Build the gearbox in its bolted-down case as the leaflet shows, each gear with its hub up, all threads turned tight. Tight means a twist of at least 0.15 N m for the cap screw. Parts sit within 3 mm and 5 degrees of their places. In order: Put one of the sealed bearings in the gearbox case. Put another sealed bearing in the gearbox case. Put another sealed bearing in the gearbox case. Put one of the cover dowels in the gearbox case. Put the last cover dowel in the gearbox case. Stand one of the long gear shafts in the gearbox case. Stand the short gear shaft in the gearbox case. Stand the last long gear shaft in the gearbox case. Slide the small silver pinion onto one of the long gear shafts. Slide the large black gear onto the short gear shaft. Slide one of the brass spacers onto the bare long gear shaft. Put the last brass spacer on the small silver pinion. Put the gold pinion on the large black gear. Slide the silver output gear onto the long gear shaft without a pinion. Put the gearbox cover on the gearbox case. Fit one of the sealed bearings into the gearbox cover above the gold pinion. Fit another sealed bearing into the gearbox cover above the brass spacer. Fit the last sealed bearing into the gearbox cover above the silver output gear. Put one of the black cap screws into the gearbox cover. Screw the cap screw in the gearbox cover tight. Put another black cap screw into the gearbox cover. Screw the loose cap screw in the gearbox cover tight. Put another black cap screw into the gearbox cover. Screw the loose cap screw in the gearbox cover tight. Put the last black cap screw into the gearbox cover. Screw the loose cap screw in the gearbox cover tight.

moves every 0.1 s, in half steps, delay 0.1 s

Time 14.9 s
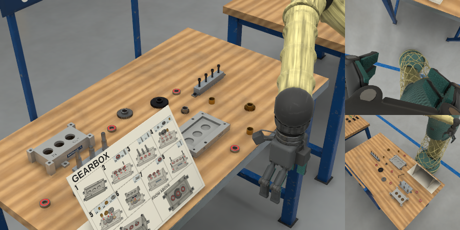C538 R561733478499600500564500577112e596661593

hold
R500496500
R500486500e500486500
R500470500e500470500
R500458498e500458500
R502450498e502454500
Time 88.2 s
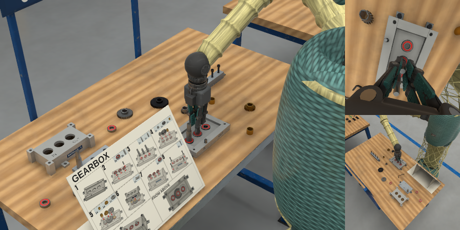C538 R515795624500600501577500436013e601675680

R500512500
R500508498
hold
hold
hold
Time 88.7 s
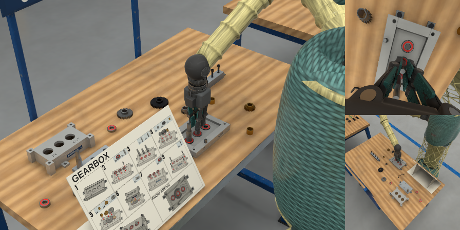C538 R515797624500600501577501436013e600676680

R500502500500500500515
hold
hold
hold
hold
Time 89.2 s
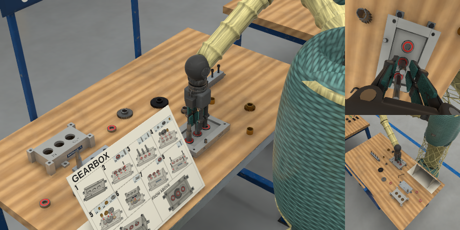C538 R515797624500600501577501436028e600676680

hold
R500476498
R498454498
R489438493
R475436487500500500512
R444452476e453478487
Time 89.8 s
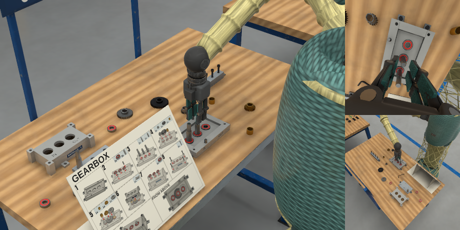C538 R513785623499600501577501436030e602670679

R416474464e414486480
R400486458e395490472
R398488458e397492468
R400488458e403498467
R402486459
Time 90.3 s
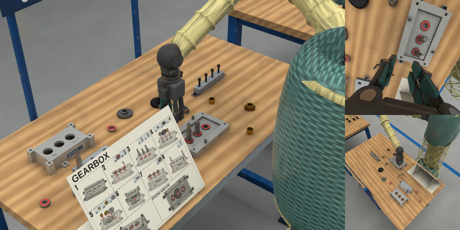C538 R488780613500600501577500436040e576667671

R400488458
R400490458
R400492458
R402492459
R400494458
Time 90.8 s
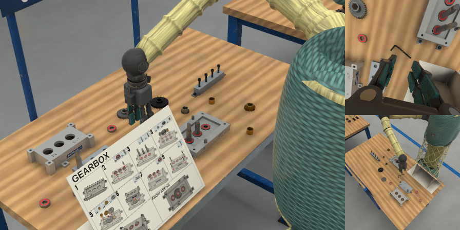C538 R463778602500600501577500436040e556667662

R400498458
R400500458
R400502458
R400506458
R402508461
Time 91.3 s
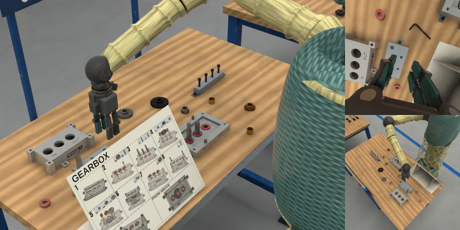C538 R436777591500600500577500436040e535672646

R410510463
R419508469
R438508475
R458506483
R479504494
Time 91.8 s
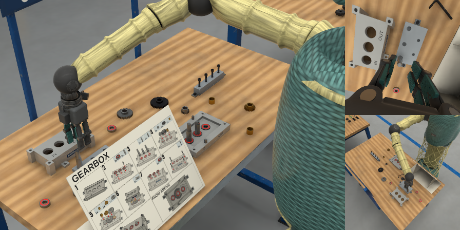C538 R415780582501600500577500436040e518680630

hold
hold
hold
hold
hold
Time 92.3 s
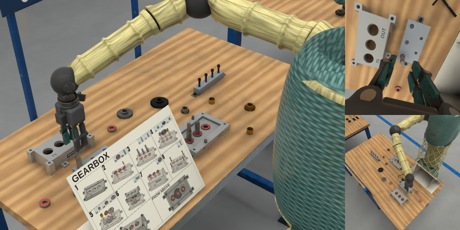C538 R414780581500600501577501436040e517681627

hold
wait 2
R500520500500500500486
R500542500
R502552500
R500550500
